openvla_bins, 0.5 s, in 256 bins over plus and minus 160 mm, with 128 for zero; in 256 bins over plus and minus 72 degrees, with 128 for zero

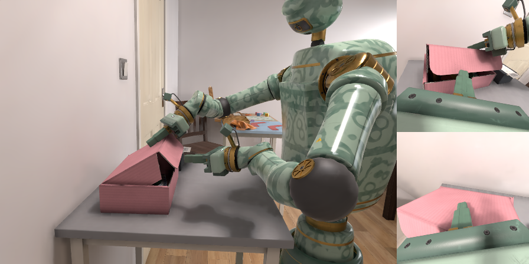R -150 33 874, -75 62 -24, -44 -18 88, 0. L -27 77 791, -88 4 47, 46 -17 87, 0. Base. Camera 369, 2 -98 -20

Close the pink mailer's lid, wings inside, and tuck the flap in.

127 127 127 135 131 115 0 103 121 164 127 130 128 0 128 128 128
